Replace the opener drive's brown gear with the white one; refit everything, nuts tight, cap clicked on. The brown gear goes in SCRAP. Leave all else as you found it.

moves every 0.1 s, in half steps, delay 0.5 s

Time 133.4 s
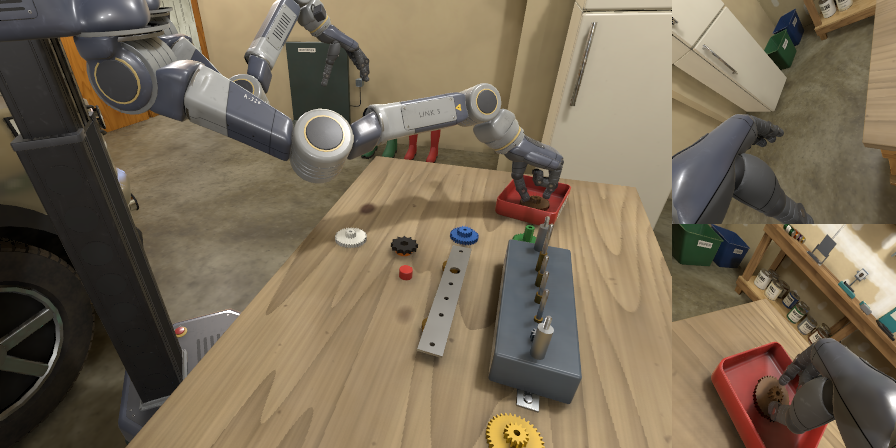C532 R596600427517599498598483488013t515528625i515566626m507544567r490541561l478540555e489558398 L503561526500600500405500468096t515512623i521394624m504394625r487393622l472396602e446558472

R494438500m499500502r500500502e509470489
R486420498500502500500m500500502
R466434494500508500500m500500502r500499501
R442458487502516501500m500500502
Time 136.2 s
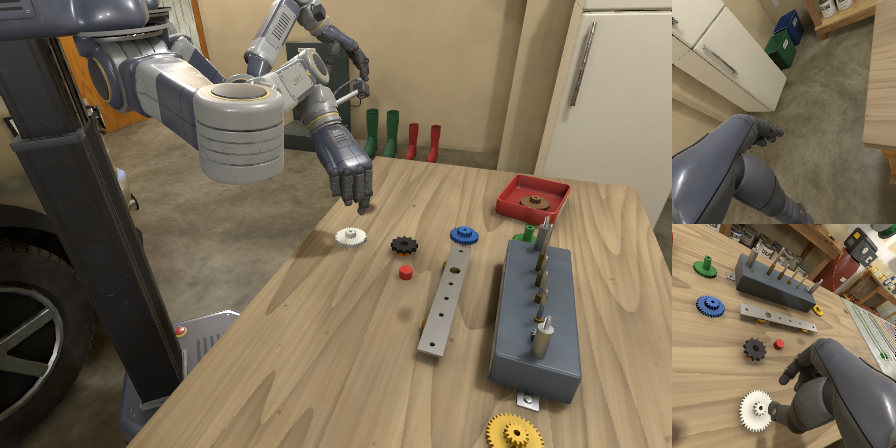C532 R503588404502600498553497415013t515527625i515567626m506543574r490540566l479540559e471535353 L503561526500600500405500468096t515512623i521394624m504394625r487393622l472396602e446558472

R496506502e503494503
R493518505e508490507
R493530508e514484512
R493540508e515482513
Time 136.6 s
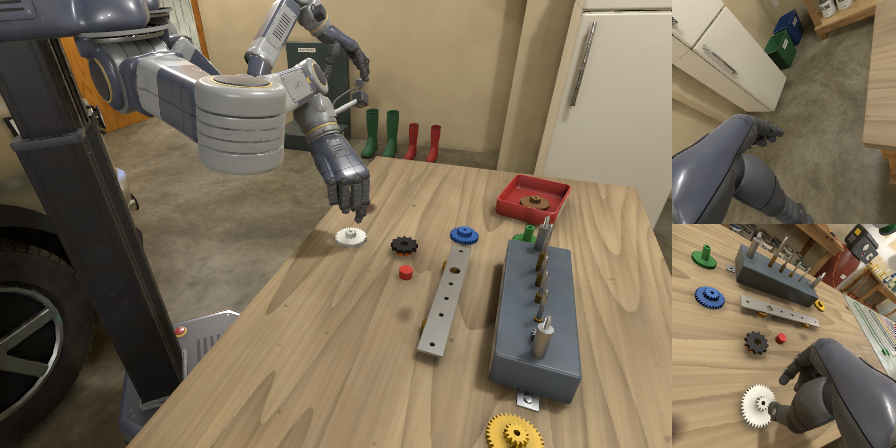C532 R502591404501600498552497415013t515527625i515567626m506543574r490540566l479540559e472533353 L503561527500600500405500468096t515512623i521394624m504394625r487393622l472396602e447558472

R495538506e514490512
R496528505e511498509
R496516502e505502504
Re500506500
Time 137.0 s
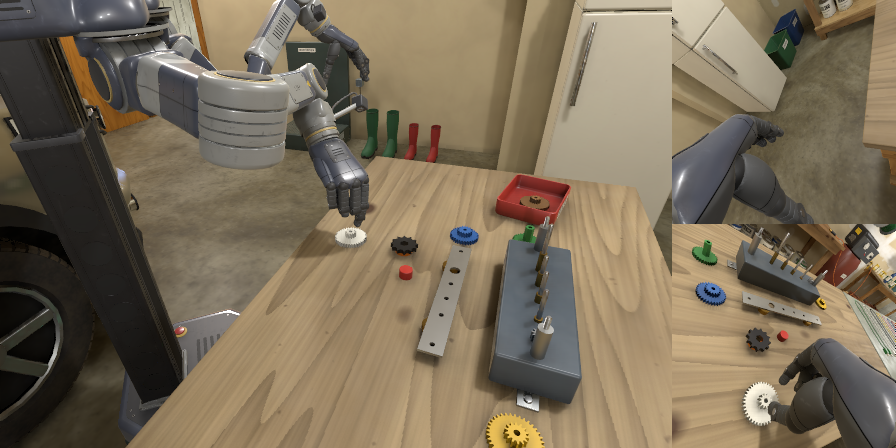C532 R502594404501600498552498415013t515527625i515567626m506543574r490540566l479540559e472532354 L503561526500600500405500468096t515512623i521394624m504394625r487393622l472396602e446558472

Rt500501500
hold
R497502500500500500500t500506500i501492500
hold
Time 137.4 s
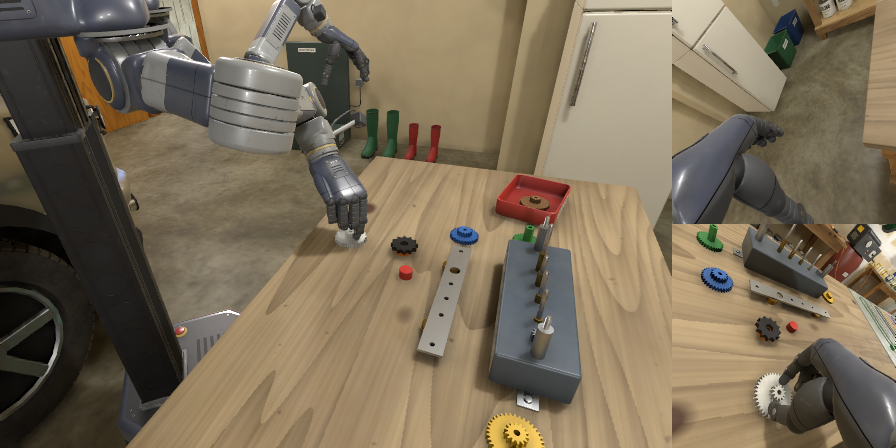C532 R501602405501600498552497415013t515527625i515567626m506543574r490540566l479540559e475530357 L503561526500600500405500468096t515512623i521394624m504394625r487393622l472396602e446558472

Ri501492500
Rt500505500i500497499
Rt500502499i501494498
Rt500506498i501490497m500500499r500500499l500500499
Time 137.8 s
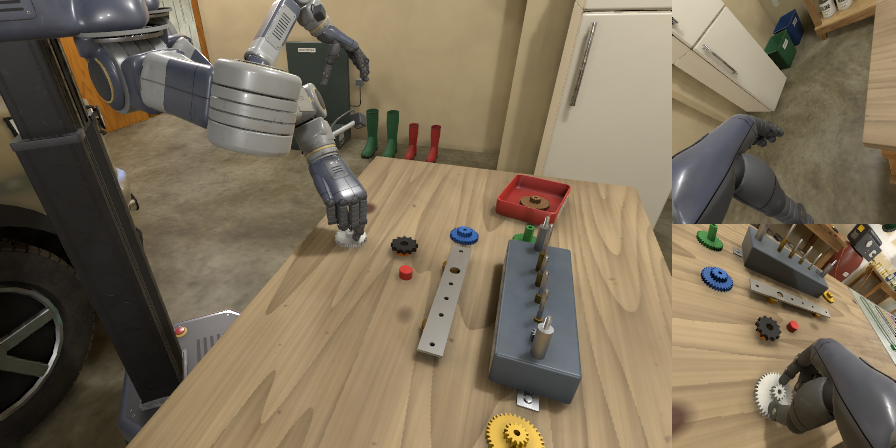C532 R501602405501600498552498415012t515528625i515567626m506543574r490540566l479540559e475530357 L503561527500600500405500468096t515512623i521394624m504394625r487393622l472396602e447558472

Rt501509497i502487496m500500497r500500497l500500497
Ri502488497
Ri502490497m500500497r500500497
Rm500500497r500500497l501501498
hold
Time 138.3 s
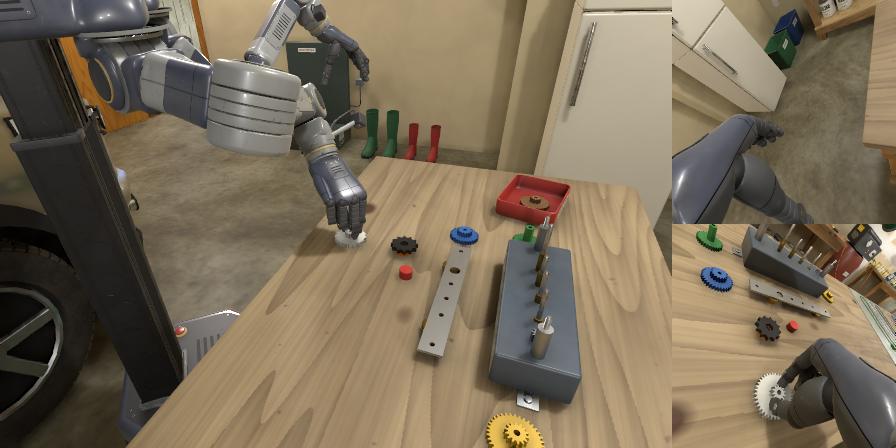C532 R501602405501600498552498415005t515532625i516561626m506543574r490540566l479540559e475530356 L503561527500600500405500468096t515512623i521394624m504394625r487393622l472396602e447558472

Rm500500497r500500497l501501498
hold
R499496502m500500497r500501497l500500498
R499482502e502482501 Le500498500
R504464495m500500497r500501498l500500498e498450499
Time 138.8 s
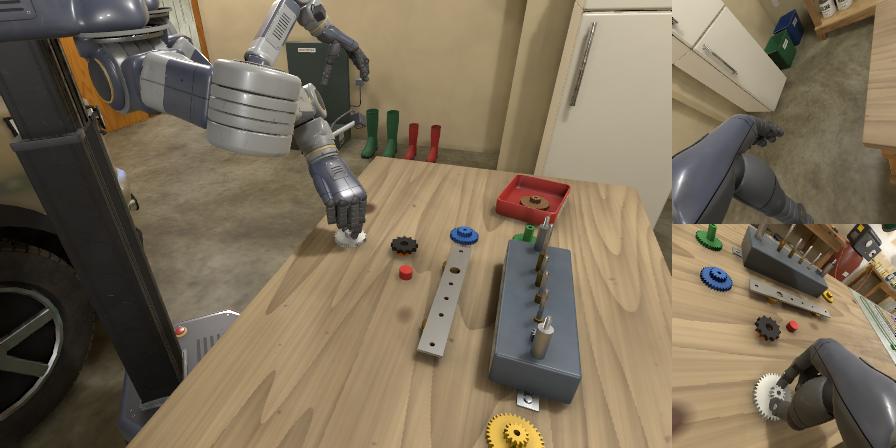C532 R501602405501600498552498415004t516532624i516559626m506544570r490540562l479540555e475530356 L503561526500600500405500468096t515512623i521394624m504394625r487393622l472396602e447558472

R513446482500498500500e484434491
R527440463500492500500m500500497r500501498l500501498e458440469
R543452445500484500500e439450455
R555464431500480500500e432466454
R560468428500480500500m500501499r500502499e433486458
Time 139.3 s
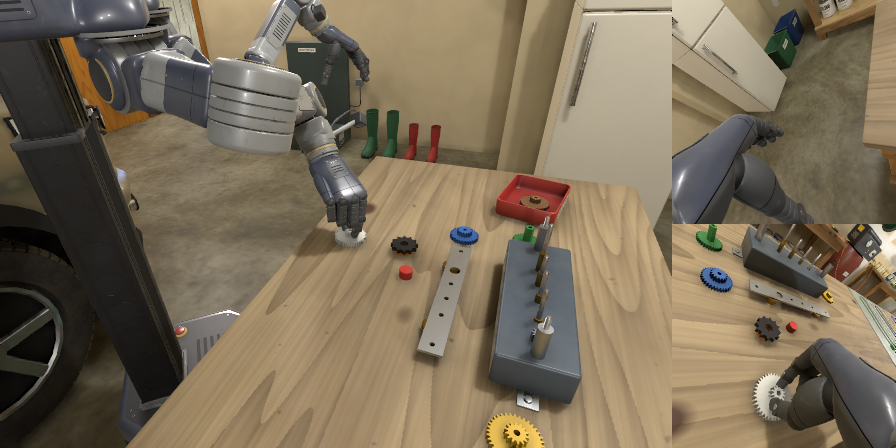C532 R501601405501600498552498415004t515532624i516559626m506544567r490541558l479541553e475529356 L503561526500600500405500468096t515512623i521394624m504394625r487393622l472396602e447558472

R561468426498480499500
R560468425500480497500
R560468425500480497500e452490479
R560468425500480500500e462488486
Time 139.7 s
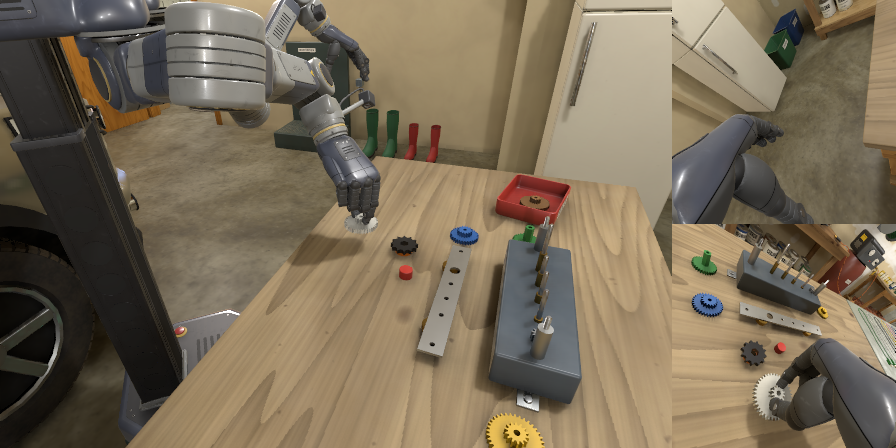C532 R507590398501600498557498418004t515532624i516559626m506544564r490541556l478541551e467516351 L503561527500600500405500468096t515512623i521394624m504394625r487393622l472396602e447558472

R560468425500480500500e474496490
R560468428498480499500e481502491
R560468428498480499500e495508496
R560468425500480497500e500510497
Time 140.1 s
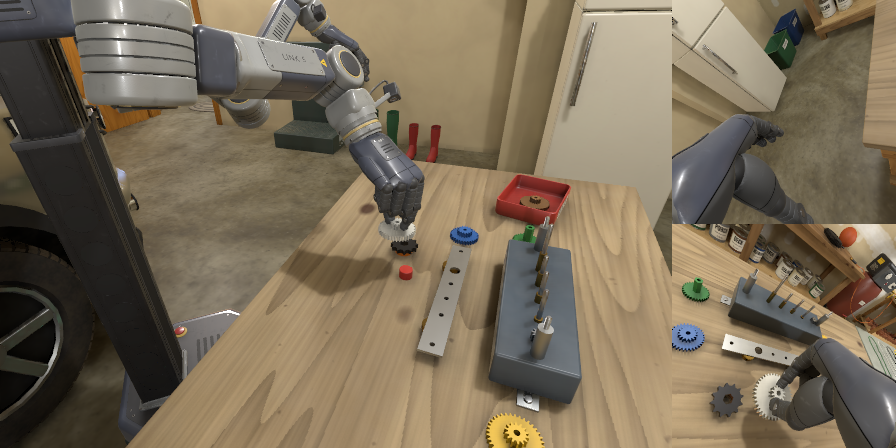C532 R521583381501600499569498428005t515532624i516559626m506545563r490543556l478542551e453513343 L503561526500600500405500468096t515512623i521394624m504394625r487393622l472396602e447558472

R560470425500482497500e508514499
R559468426498482499500e520516504
R556476432500480500500e526522507
R550492440500482500500e530530508
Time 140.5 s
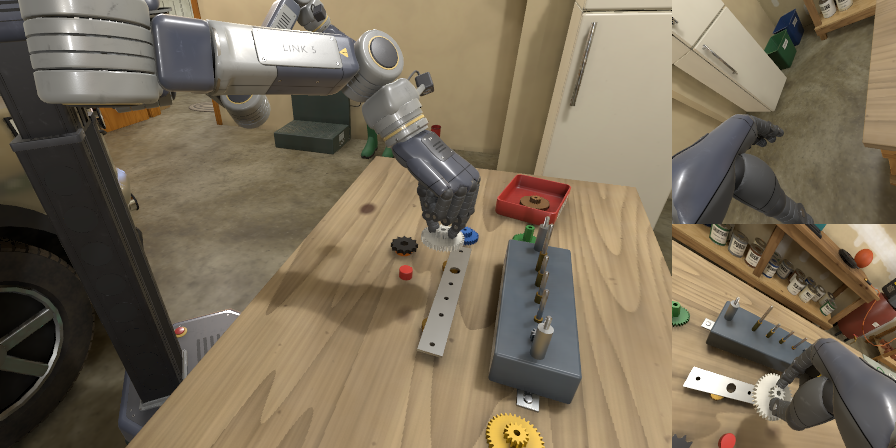C532 R535577365501600499579498439005t515532624i516559626m506545563r490543556l478542551e447511340 L503561526500600500405500468096t515512623i521394624m504394625r487393622l472396602e447558472

R535510454498488499500e526530507
R518524476498494499500e517524504
R504522493
R497510500
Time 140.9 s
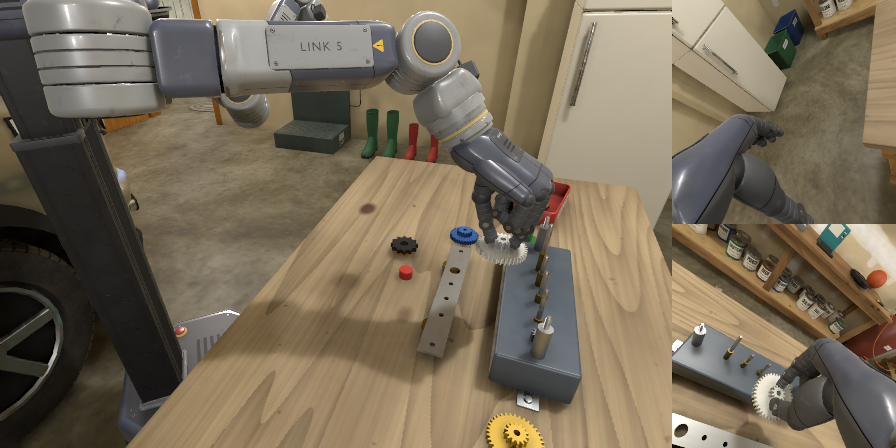C532 R549570348502600499587498450005t515532624i516559626m506545563r490543556l478542551e448514340 L503561526500600500405500468096t515512623i521394624m504394625r487393622l472396602e446558472

R496502502498500499500
hold
hold
R496504502501500498500
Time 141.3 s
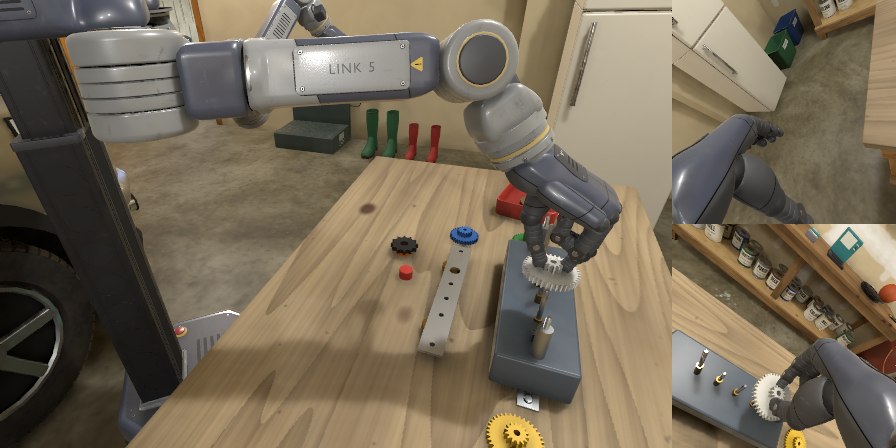C532 R557572338502600500591499459005t515532624i516559626m506545563r490543556l478542551e453520341 L503561526500600500405500468096t515512623i521394624m504394625r487393622l472396602e447558472

R496512502
R496514502501500498500
R497516503
R497522500
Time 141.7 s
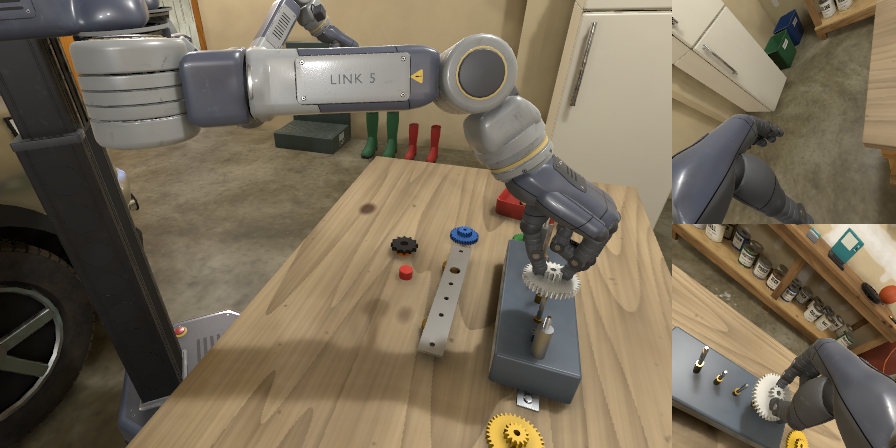C532 R558574338502600499591498459005t515532624i516559626m506545563r490543556l478542551e453520341 L503561527500600500405500468096t515512623i521394624m504394625r487393622l472396602e446558472

R499532502
R497538503
R497540503e506514502
R496532502e502512501
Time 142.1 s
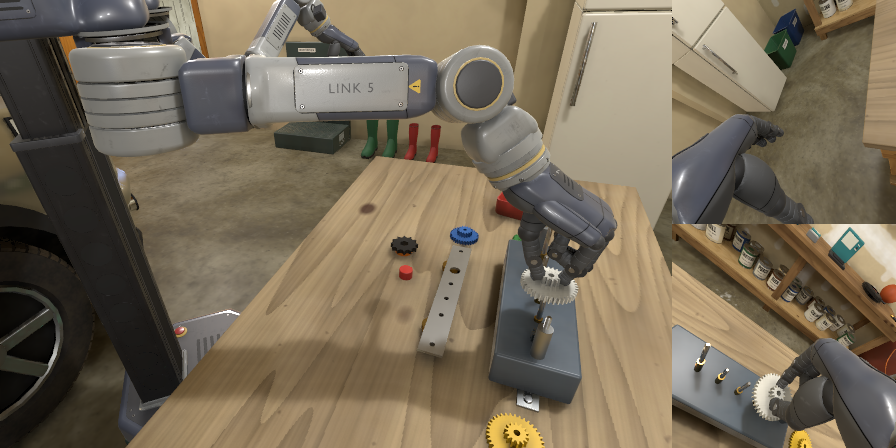C532 R557576338503600500591497459005t515532624i516559626m506545563r490543556l478542551e453522341 L503561526500600500405500468096t515512623i521394624m504394625r487393622l472396602e446558472

R497518500
Rt503509497i501491497
R497498503
hold
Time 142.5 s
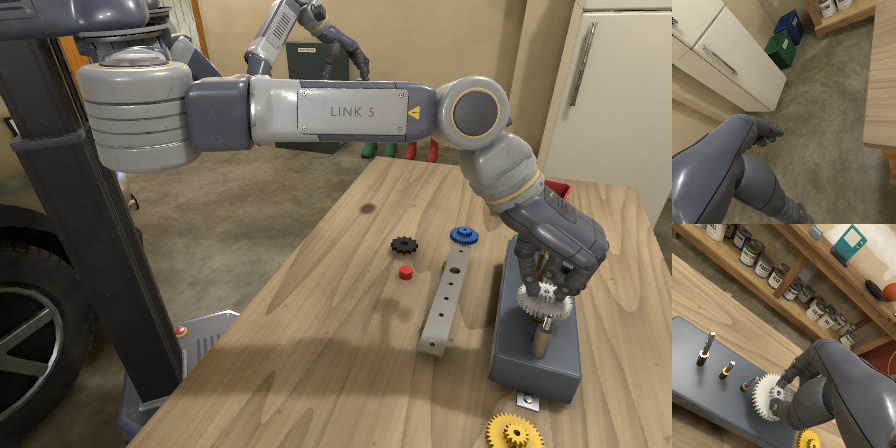C532 R558583338503600500591497459005t515532624i516559626m506545563r490543556l478542551e453526341 L503561526500600500405500468096t515512623i521394624m504394625r487393622l472396602e446558472

hold
Rt501507498i501493498
Rt500502499i500498499
Rt500499500i500501500
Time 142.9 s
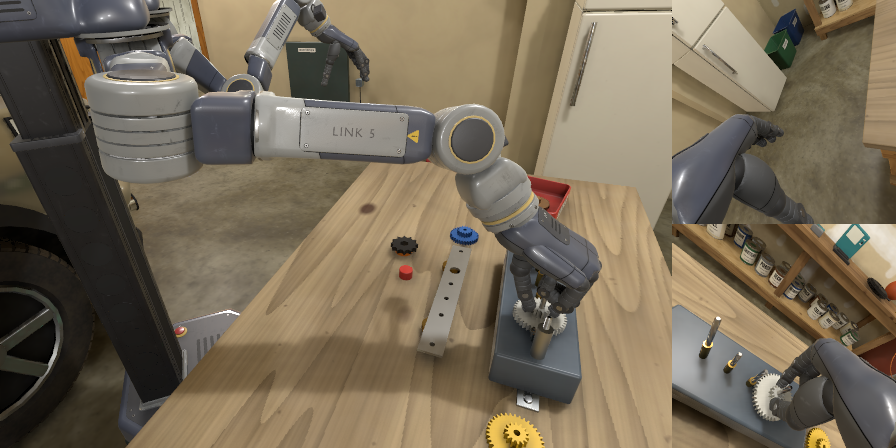C532 R557588338503600500591498459005t515532624i516559626m506545563r490543556l478542551e453528341 L503561526500600500405500468096t515512623i521394624m504394625r487393622l472396602e447558472

Rt500498500i500502500
Rt500497500i500503500
R497498500t500496500i499504500
Ri499505499m500499505r500498504l500499504
Rt499499500m500499504l500499503
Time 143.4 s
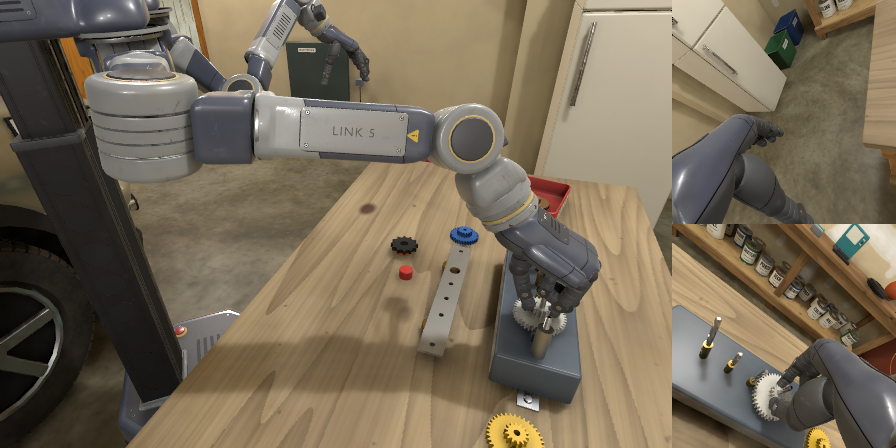C532 R557588338503600500591497459006t516532624i516560626m506545563r490543556l478542551e453528341 L503561526500600500405500468096t515512623i521394624m504394625r487393622l472396602e447558472

Rm500499508r500498507l501498506
Rl500500503
Ri500499500r500500503l500500503
Rm500500502r500500502l500500502
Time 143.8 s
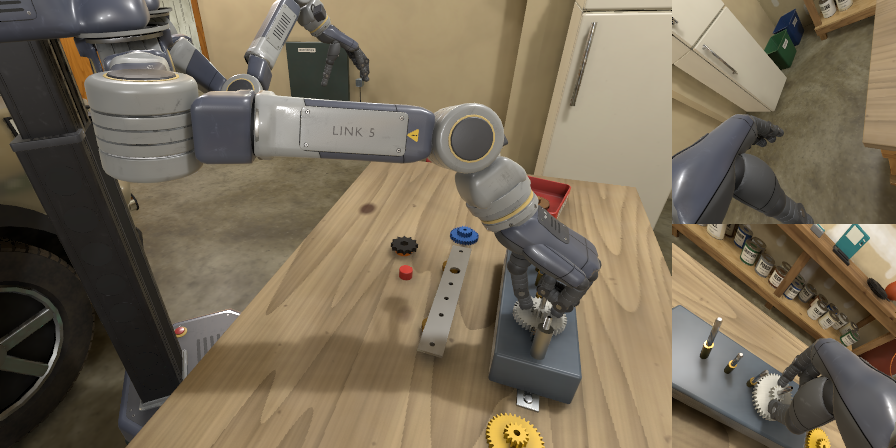C532 R557588338503600500591497459011t516528624i515564626m506545563r490543556l478542551e453528341 L503561527500600500405500468096t515512623i521394624m504394625r487393622l472396602e447558472

R497494503m500500502r500500502
R497480503m500500502
R497464500m500500502r500500502l500500501
R497440500
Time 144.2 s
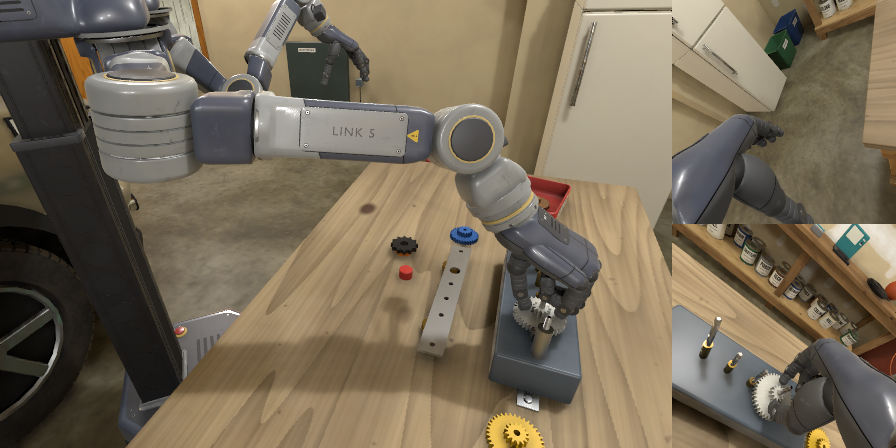C532 R557588338503600500591497459012t515528624i515567625m507543571r490541563l478540556e453528341 L503561526500600500405500468096t515512623i521394624m504394625r487393622l472396602e447558472

R494426498t500499500i500501500e499466502
R480434474l501499501e483468496
R465456446
R455488424
R450514417500500500500
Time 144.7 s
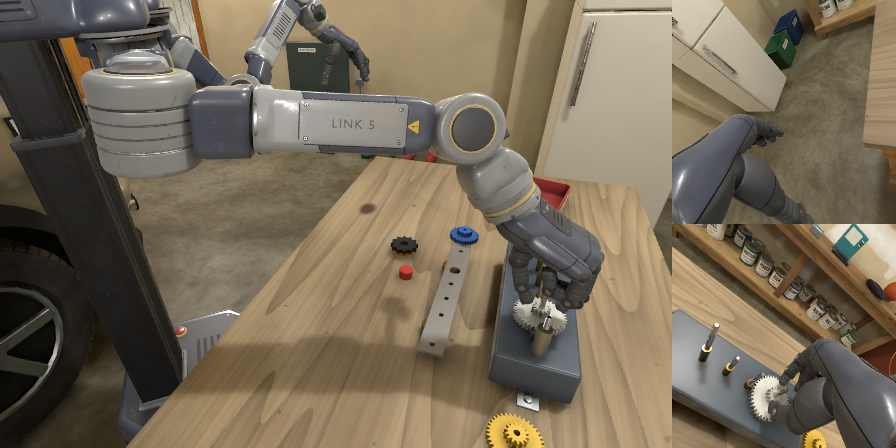C532 R557585338503600500591497459012t515528624i515566625m507543573r490541565l478540558e453526341 L503561526500600500405500468096t515512623i521394624m504394625r487393622l472396602e447558472

R449532416e462528486
R452540421497500500500e469526489
R462558437
R473570458
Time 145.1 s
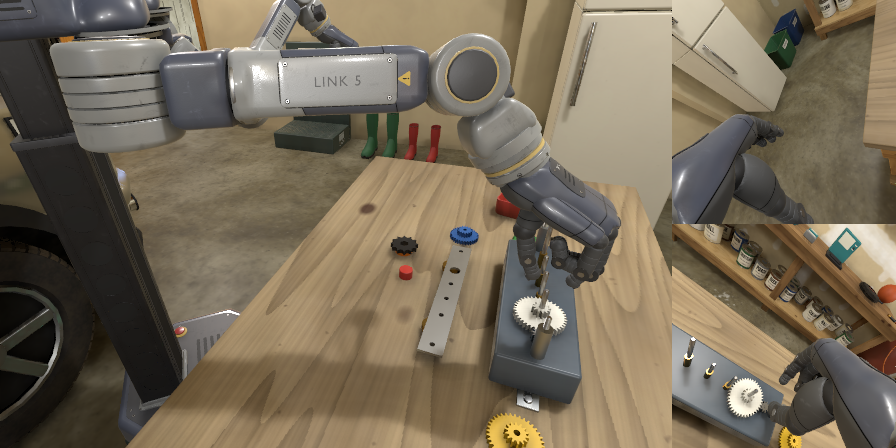C532 R554572332503600500591497459013t515527624i515567625m507543574r490541566l479539559e449521339 L503561527500600500405500468096t515512623i521394624m504394625r487393622l472396602e447558472

R486560480
R491540492
R496518499
hold
